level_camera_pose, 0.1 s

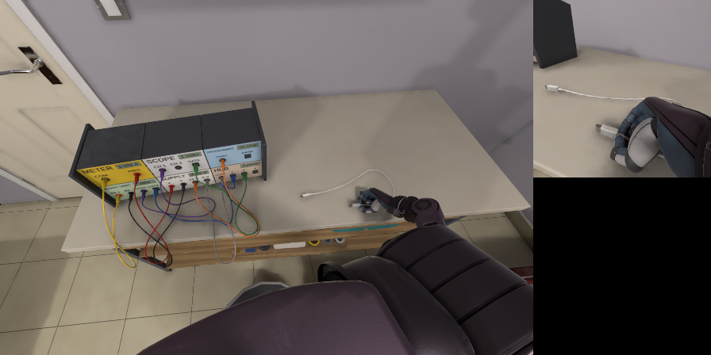R 317 677 315, -53 85 -3, -4 2 100, 0, tips 14 28 90, 16 44 92, 5 37 62, -8 34 55, -18 33 50. Base. Head -21 58. Camera 1478, 0 85 53, 100 0 0
R579669329447585497496502600000t500500500i500500500m500500500r500500500l500500500 B500500500 E500500

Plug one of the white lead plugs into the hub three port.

Rt503520488i504484487m500500497r500500497l501500498
